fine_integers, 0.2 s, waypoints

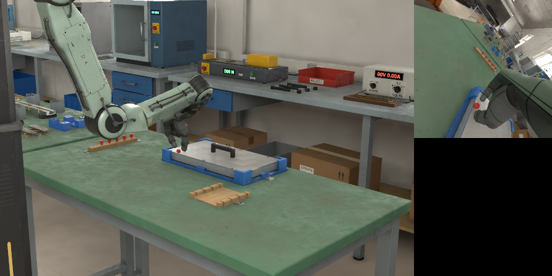R 561 171 68, 22 10 -97, -20 98 6, 15, tips 20 31 149, 21 78 150, 8 52 86, -13 49 77. Base. Camera -479 -1552 624, 54 80 -26, 83 -56 0
56096,17117,6822,-2791,28989,1186,1459,1956,3135,14880,2073,7760,15037,817,5248,8590,-1331,4941,7689,0,0,0

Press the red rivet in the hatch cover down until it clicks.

56292,16535,7883,-2933,29679,188,1200,1956,3434,14880,2074,7721,15043,839,5215,8814,-1333,4821,7992,0,-1,0
